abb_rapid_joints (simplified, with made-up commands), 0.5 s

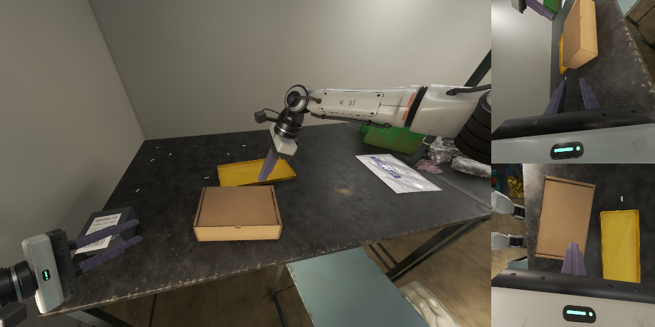R joints 107 19 -112 67 -55 71 -52, 565 -57 172, -1 30 -95, 100 4 0, 0. L joints 73 109 -110 134 -144 -7 -36, 395 292 132, 76 -52 -40, -54 -15 -83, 34. Torso joints 387. Base. Head 0 37. Camera 157 0 531, 80 0 -60, 0 -100 0
T_ROB_R: MoveAbsJ [107.2,19.2,-112.1,67.3,-54.8,70.6,-52.0], v10, fine, tool0;
T_ROB_R: g_MoveTo 0.0;
T_ROB_L: MoveAbsJ [72.5,109.0,-110.2,134.2,-143.5,-7.1,-36.5], v10, fine, tool0;
T_ROB_L: g_MoveTo 34.0;
Set_torso [387.1];
Set_base [0.0,0.0,0.0];
Set_head [-0.1,36.7];

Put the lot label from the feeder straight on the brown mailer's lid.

T_ROB_R: MoveAbsJ [107.3,19.1,-112.0,67.1,-54.8,70.8,-52.0], v10, fine, tool0;
T_ROB_R: g_MoveTo 0.3;
T_ROB_L: MoveAbsJ [61.7,109.2,-116.5,107.9,-145.8,-51.3,-51.6], v300, fine, tool0;
Set_torso [385.8];
Set_base [0.0,0.1,0.0];
Set_head [0.0,36.7];
